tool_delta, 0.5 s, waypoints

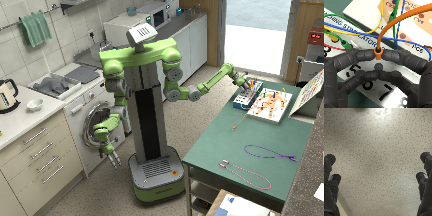R -445 1293 1307, 3 100 3, 71 0 -71, 126, tips 18 -74 147, 18 74 147, -18 74 147, -18 -74 147. L 550 1211 1885, 66 75 -2, -3 0 -100, 6, tips 19 11 131, 18 -11 130, -18 -5 132, -18 6 132. Base. Camera 2111, -5 57 82, 100 9 0

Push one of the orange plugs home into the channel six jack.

R500500500t500500500i500500500m500500500r500500500 L479502509501500499494t500498499i502503499m500507496r500493497 B500500500
